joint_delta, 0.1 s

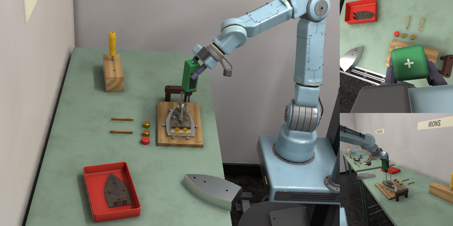R joints 98 18 120 115 -31 35 0, 493 84 239, 65 28 -71, 40 -92 0, 41. Torso joints 373. Base. Camera 659 1682 1165, -5 -83 -56, -100 2 6

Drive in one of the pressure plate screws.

R504499502506498493504491 B500500500
